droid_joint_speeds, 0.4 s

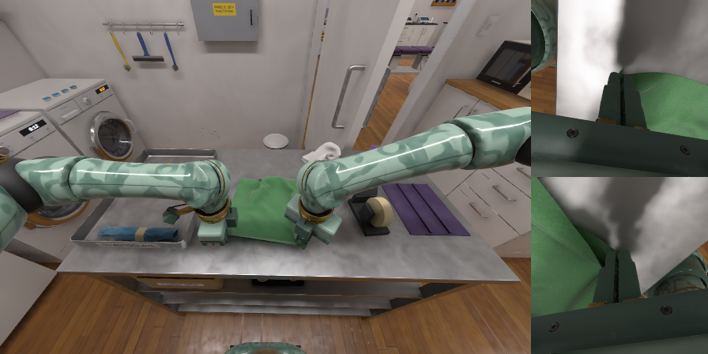R joints 110 29 -116 123 110 -80 154, 376 -102 39, -1 0 -100, -63 -78 0, 2. L joints 90 35 -94 123 111 -104 32, 378 108 39, 0 0 -100, 100 0 0, 2. Torso joints 298. Base. Head 0 45. Camera 163 0 476, 71 0 -71, 0 -100 0

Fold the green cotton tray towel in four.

[-0.02, 0.00, -0.01, 0.02, -0.02, 0.01, 0.00, 1.00, -0.02, 0.00, -0.01, 0.01, -0.01, 0.01, 0.00, 1.00, 0.000, 0.000, 0.000, 0.000, 0.00, 0.00]
